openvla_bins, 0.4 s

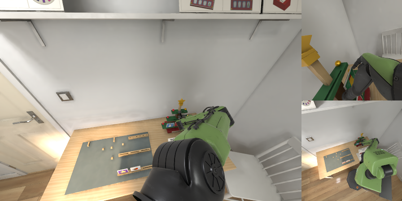R 301 139 906, -10 -2 99, 99 -7 10, 54, tips 15 0 125, 15 94 125, 6 44 74, -10 40 66. Base. Head -60 39. Camera 880, 0 -78 -63

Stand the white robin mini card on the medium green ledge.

116 122 91 151 128 134 143 128 128 128 128 128 128 128 128 128 128 128 128 128 128 128 128 128
